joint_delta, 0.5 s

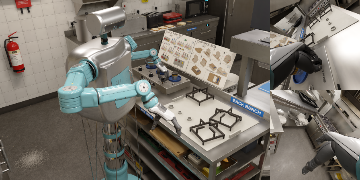R joints 106 63 -104 115 -115 65 -121, 491 -283 319, 0 0 -100, 100 0 0, 96, tips 15 -12 123, 21 106 124, 4 106 125. L joints -48 29 62 96 88 -70 -63, 125 594 105, 1 0 -100, -98 18 -1, 26, tips 15 -27 124, 21 -68 125, 4 -67 125. Torso joints 492. Base. Camera 817 -1127 1006, -43 77 -47, 89 46 -5

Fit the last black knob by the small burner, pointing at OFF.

R500501500501500500500500 L524469496475513521469485t501487497i500509498m501504499 B500500500
